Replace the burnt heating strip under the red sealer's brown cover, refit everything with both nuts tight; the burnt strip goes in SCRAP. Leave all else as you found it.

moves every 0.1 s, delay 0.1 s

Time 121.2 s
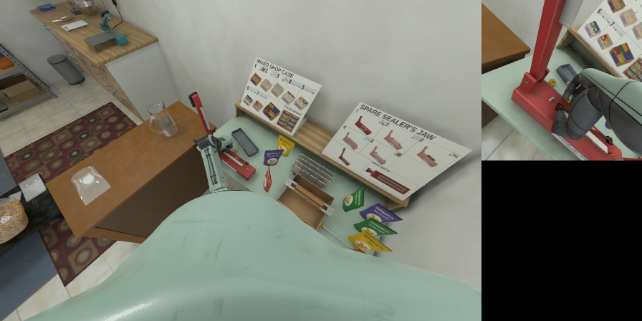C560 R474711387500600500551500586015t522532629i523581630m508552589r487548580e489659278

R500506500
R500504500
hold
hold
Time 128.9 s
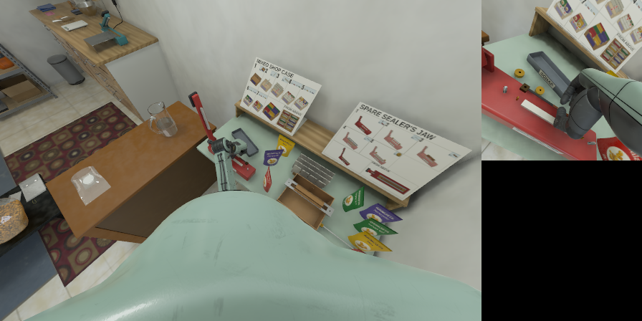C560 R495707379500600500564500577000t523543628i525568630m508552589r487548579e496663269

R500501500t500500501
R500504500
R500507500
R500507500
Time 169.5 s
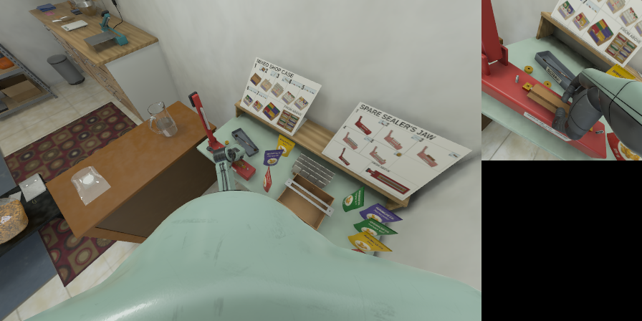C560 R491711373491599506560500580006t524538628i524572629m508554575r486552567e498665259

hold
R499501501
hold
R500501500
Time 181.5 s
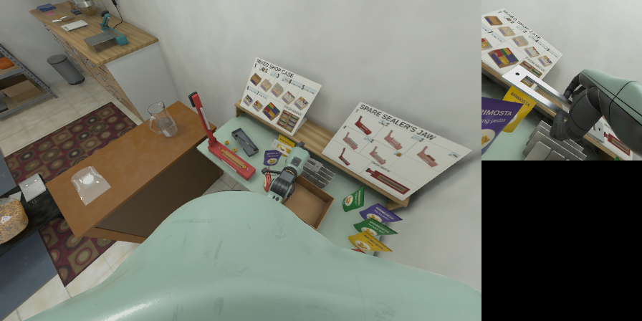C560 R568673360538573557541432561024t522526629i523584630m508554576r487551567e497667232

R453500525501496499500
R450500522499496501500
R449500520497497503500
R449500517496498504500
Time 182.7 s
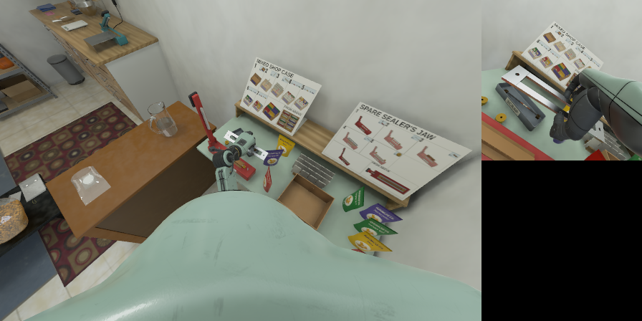C560 R505682375520593529555465576024t522526629i523584630m508554576r487551567e498666254

R473530499484505511500
R479534499485504511500
R484535499488503511500
R490531499492502508500
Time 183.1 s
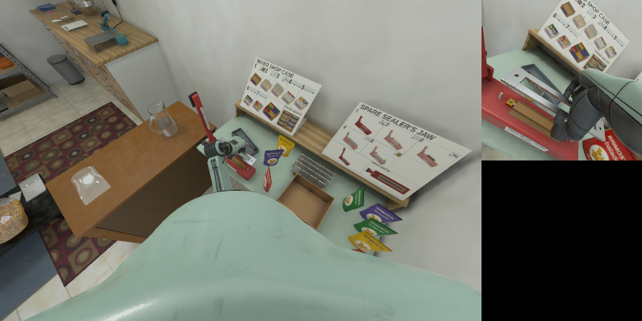C560 R493697373506600507564491576024t521526629i523584630m508554576r487551567e495664264

R495523500495501504500
R498512500498501502500
R499504500
hold
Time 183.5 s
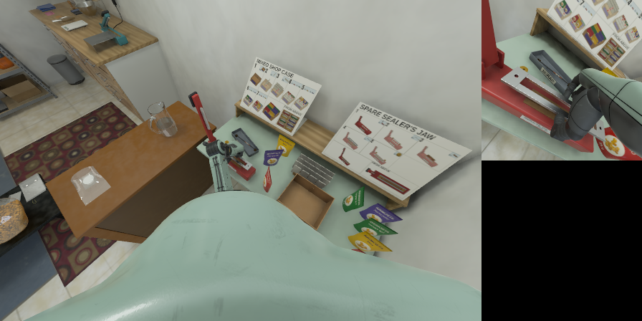C560 R491705373500600500566500575024t521526629i523584630m508554576r487551567e495664265

hold
R500502500
R500504500
R500504499
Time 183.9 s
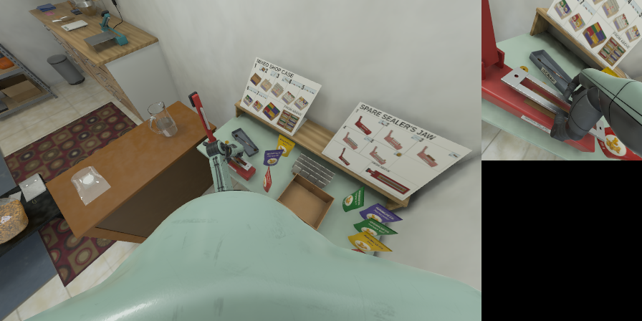C560 R491706373500600500566500575024t521526629i523584630m508554576r487551567e495664265

R500504500
hold
R500500500501499501500
hold
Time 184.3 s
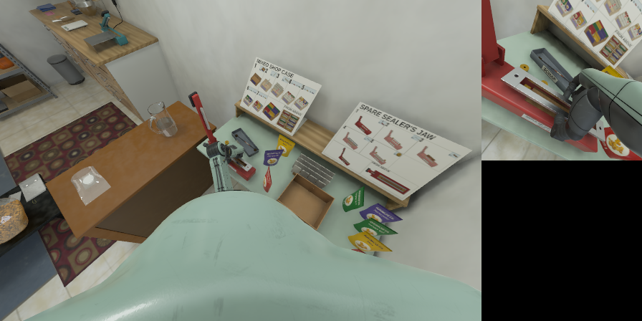C560 R491708373500600500566500575024t521526629i523584630m508554576r487551567e495664264

R500499500500500500500
R500499500
hold
R500500500500501500500
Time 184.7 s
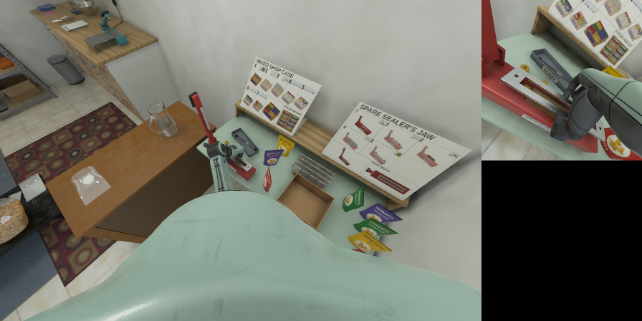C560 R491708373499600501565500576024t521526629i523584630m508554576r487551567e495664264

hold
hold
R500501500
R500502500
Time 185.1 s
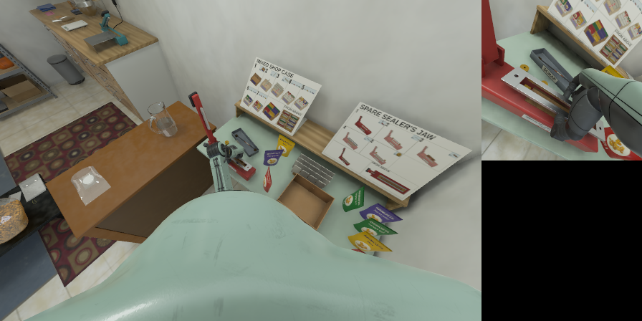C560 R491708373499600501566500575024t521526629i523584630m508554576r487551567e495664265

R500502500
R500502499
R500502499
R500502500
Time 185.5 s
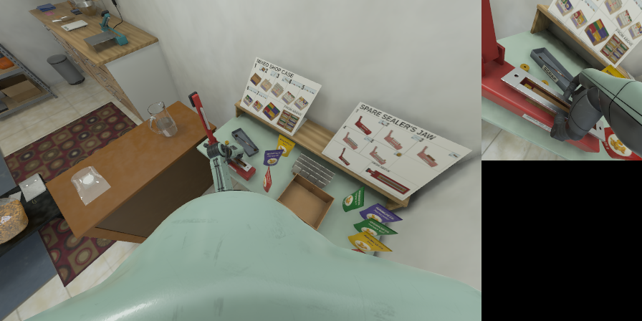C560 R491709373499600501566500575024t521526629i523584630m508554576r487551567e495664264

R500502500
R501502500
hold
hold
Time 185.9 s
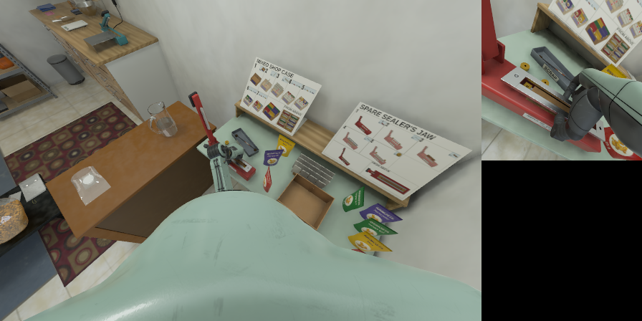C560 R491711373499600501566500575024t521526629i523584630m508554576r487551567e495664264

hold
R499499500501500501500
R499500500
R500502500501500501500
R500503500
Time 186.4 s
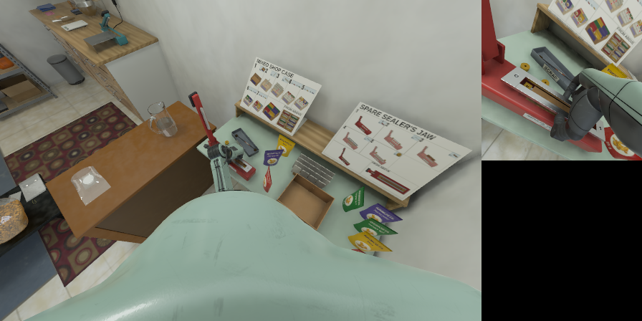C560 R491711373498600502566500575024t521526629i523584630m508554576r487551567e496664263

R500503500
R500503500
R500503499
R500502499
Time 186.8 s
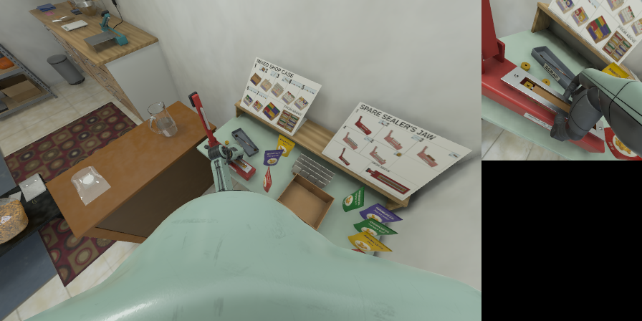C560 R491712373498600502566500575024t521526629i523584630m508554576r487551567e496664263

R500502500
hold
R500501500t502517495
hold
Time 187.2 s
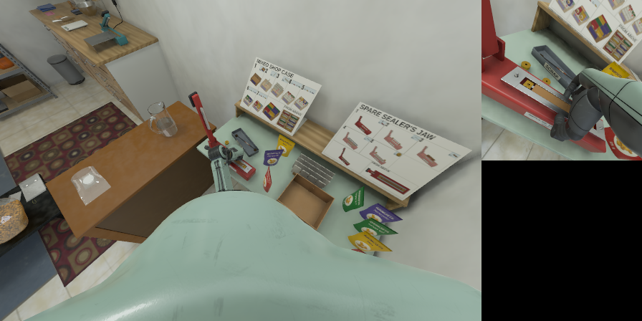C560 R490713373498600502566500575024t521526629i523584630m508554576r487551567e496664263

hold
Rt501509498i501490497
Rt499500500i500499500
Rt500499500i500500501
Ri500500499
Rt500499500i500500499
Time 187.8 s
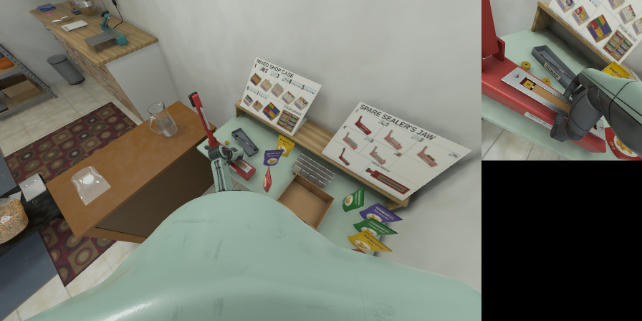C560 R491713373498600502566500575026t521525630i522586630m508554576r487551567e496664263

Rt500499500i500501500
Rt496495504i499504501m500500501r500500501
Rt498494505i499506504m500499506r500498506
Rt499494505i499506504m500500507r500499506
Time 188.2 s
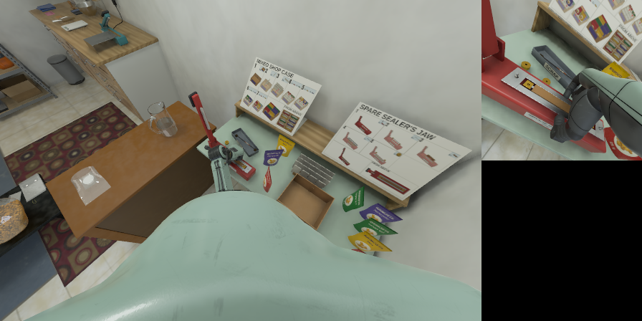C560 R490713374498600502566500575029t519523631i522589631m508554577r487551568e496664264

Rt500493504i499502502m500500507r500499507
Rm500500506r500499506
Rm500499505r500499505
R499503499t501494502m500499504r500499503
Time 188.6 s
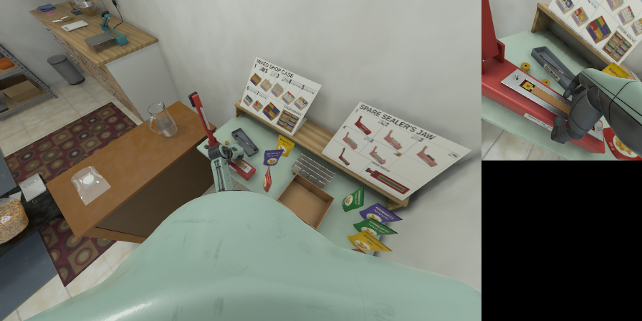C560 R490712374497600502566500575032t519522633i521592634m508553586r487549577e496664264

R499498498500500500500t501493502
R499491499
R500483500t501497501
R500479500t501504498
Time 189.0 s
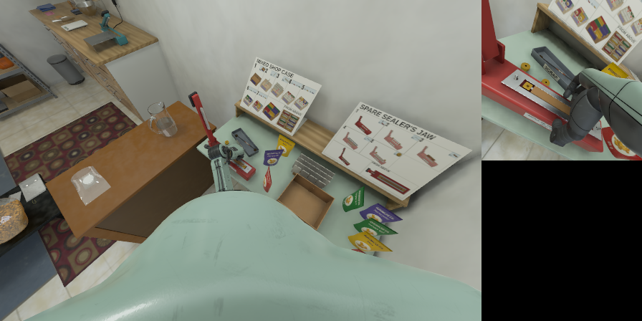C560 R490709373497600502566500575038t520515635i521592634m508553589r487548579e496664264

R500481500t501505497i500499499
R500487500
R500494500t500502499
hold
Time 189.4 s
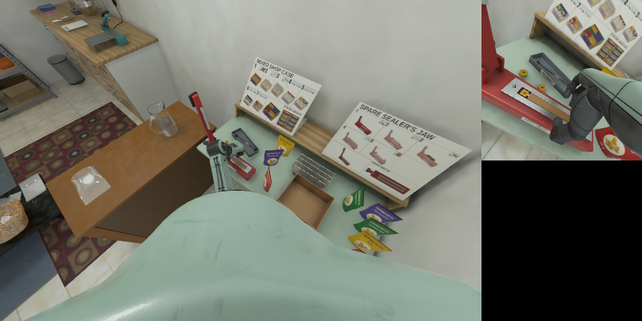C560 R490702373497600502566500575033t521520632i521591633m508553589r487548579e495664265

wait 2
Ri500502502
Rt501494508i498509510
Rt502483515i498521516
Rt500473514i499527512
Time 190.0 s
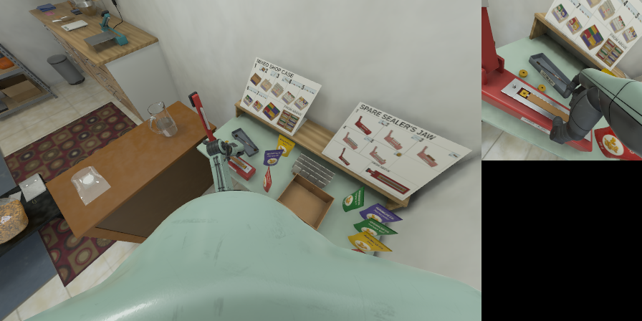C560 R490702373497600502566500575040t522517638i520599641m508553589r487548579e495664265

Rt499476507i501520504
Rt499485501i501509499
Rt498493499
hold
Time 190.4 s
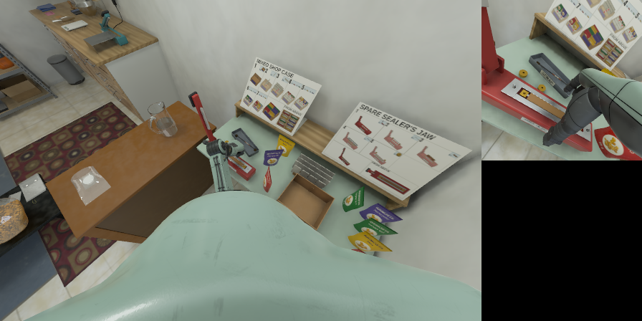C560 R490702373497600502566500575082t520487648i520625649m508553589r487548579e495664265

hold
R499498504500497500500t500503501i500497501
R498496508500494500500t500507501i500494501
R497495512500491500500t500510501i500491501
R495495515500488500500t500511500i500490500
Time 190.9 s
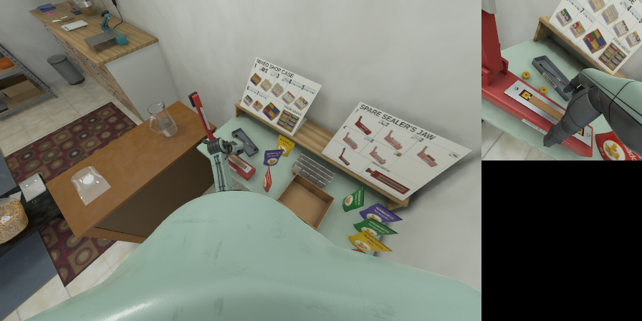C560 R489701376497600502559500581071t520494649i520617650m508553589r487548579e495664267

R494495519500486499500t500510500i500490500
R493496523501484499500t500510500i500490500
R492498524501483500500t500510500i500490500
R492499524500482500500t500511500i500490500
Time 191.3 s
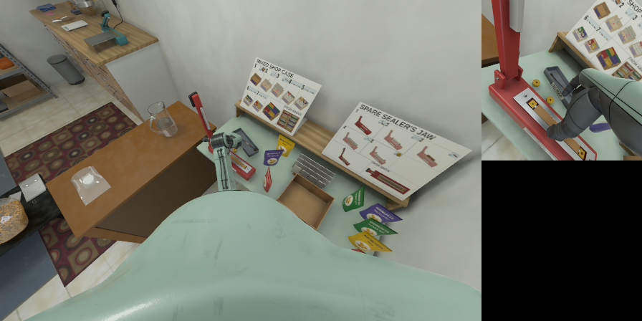C560 R486699386498600501538500592051t520508649i520604650m508553589r487548579e495662273

R493500525500482500500t500511500i500490500
R493500525501483500500t500510500i500490500
R492500524501483500500t500510500i500490500
R492500524501483500500t500502500i500495500
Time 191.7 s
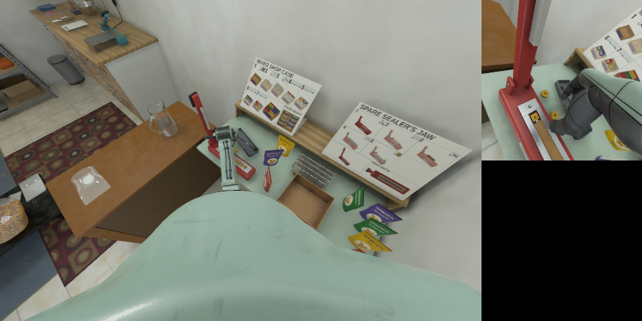C560 R483699397499600500512500599032t520521649i520591650m508553589r487548579e496658282

R493501524500483500500t500502500i500497500
R493503523500482500500t500499500
R494506520501482501500t500507499i500492499m500500499r500500499
R495510516501483501500t500501500i500499500m500500501r500500501
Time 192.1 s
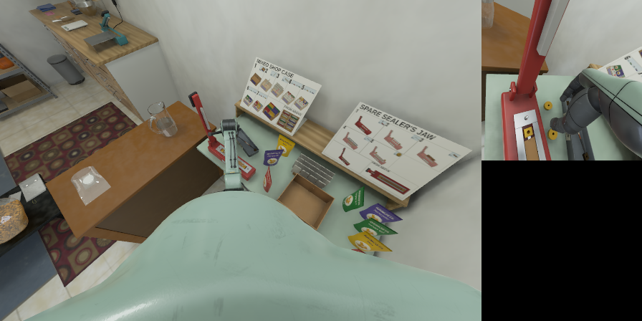C560 R479701407499600500484500599027t520523649i520586650m508553589r487548579e497653293

R496515513501483500500t500503500i500498500
R497519511500483500500t499500500i500503500r500500501
R497521509500484500500
R498520507501486500500
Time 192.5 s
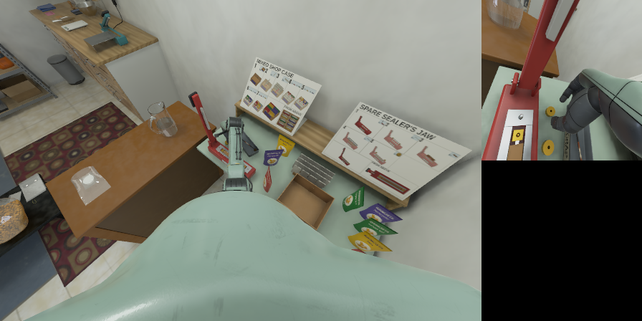C560 R478709412500600499459500591025t519525648i520586650m508553590r487548580e499648301

R499517504501489500500
R499512503500492500500
R499506501500496500500
hold
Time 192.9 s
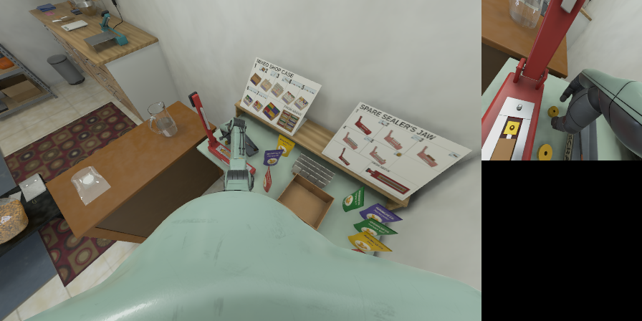C560 R477714414500600500448500585025t519525648i520587650m508553590r487548580e499644306

hold
hold
R500507500
R500513500
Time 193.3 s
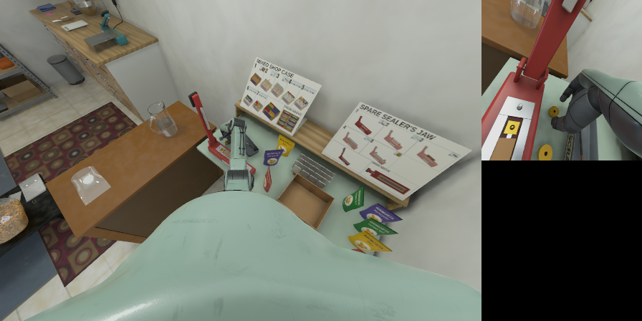C560 R477715414500600500448500585025t519525648i520587650m508553590r487548580e500644306

R500513500
R500510500
R500509499
R500508499
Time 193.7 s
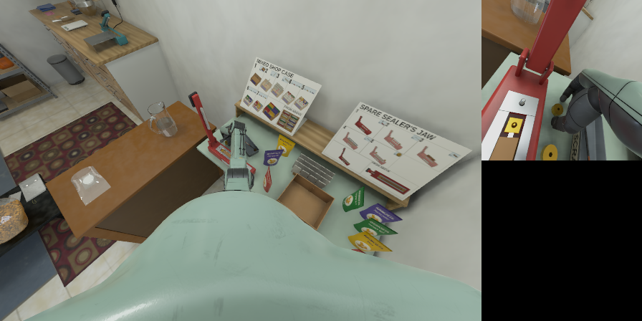C560 R477720413500600500448500585025t519525648i520587650m508553590r487548580e500643307

R500504500
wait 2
R500500500
Rt500501500
Rt501505500i500497500
hold
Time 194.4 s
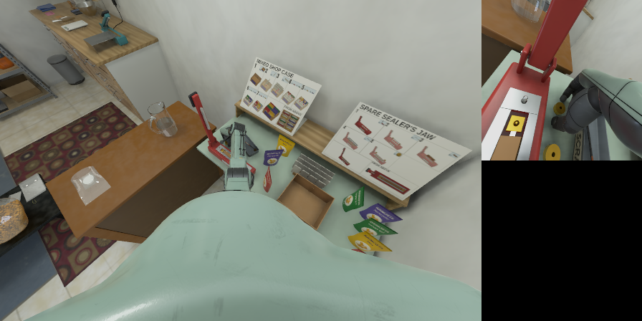C560 R477722413500600500448500586024t519527648i520586650m508553590r487548580e499643307

Rt500504500i500497500
Rt500503500i500497500
Rt500503500i500497500
Rt500503500i500497500
Rt500503500i500497500
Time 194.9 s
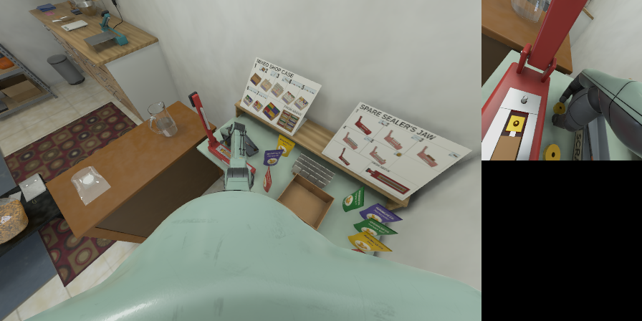C560 R477722414500600500448500586016t520532648i520582650m508553590r487548580e499643307

Rt500503500i500497500
Rt499503500i500497500
Rt499503500i500497500
Rt500499500i500499500
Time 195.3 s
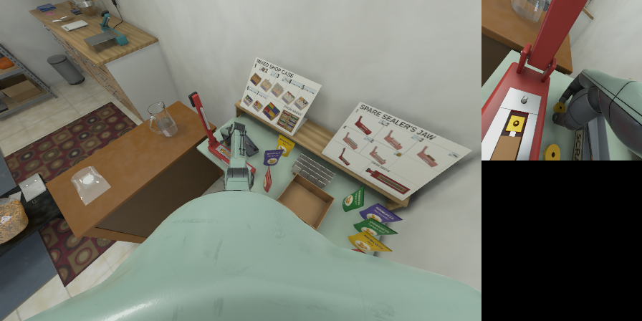C560 R477721414500600500448500586012t519535649i520579650m508553590r487548580e499643307

Rt501506499i501495499m500500499r500500499
Rt502513497i502488497m500499496r500500496
Rt502519495i503483495
Rt502517495m500500496r500500496
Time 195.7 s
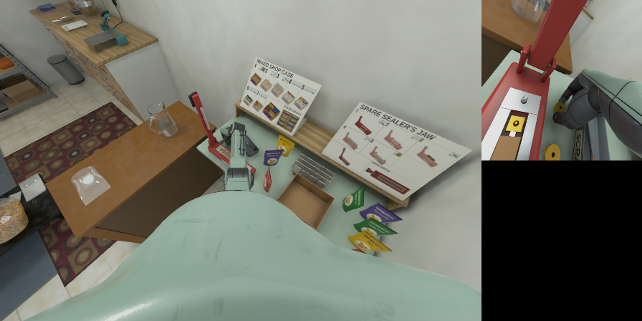C560 R477722414500600500448500586009t520537648i521578650m508552587r487548577e499643307

Rt502518495i503482495m500500496r500500497
Ri502482495m500500496r500500497
Rm500500496r500500497
Rt502518494m500500496r500501497
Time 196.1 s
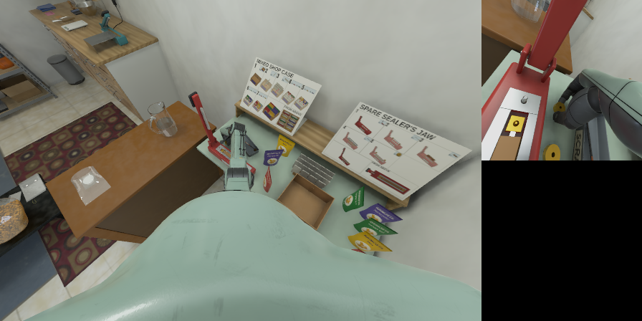C560 R477721414500600500448500586009t519537649i521578650m509552582r487548573e499643307

Rm500500496r500501497
hold
Rm500501497r500501497
R500499500
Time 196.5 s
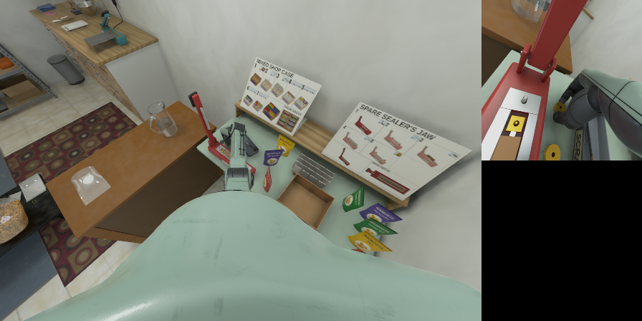C560 R477721414500600500448500586009t519537648i520578650m509553577r487550569e499643307

R500495500
R500490500m500501499r500502499
R500482499500503500500
R500475498500507500500
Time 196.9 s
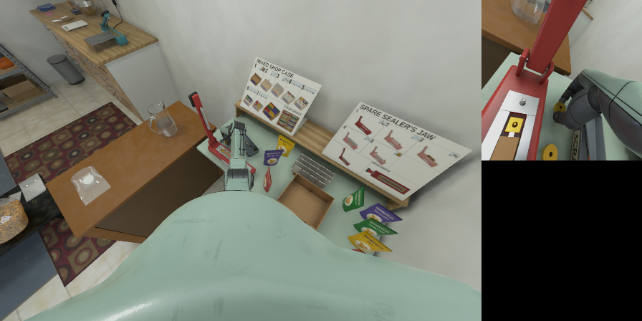C560 R477717413500600500450500586009t519538648i520578650m509554575r487552567e499644305

R499473497500511500500
R499475496500514500500
R499478496500516500500
R498480495499517500500
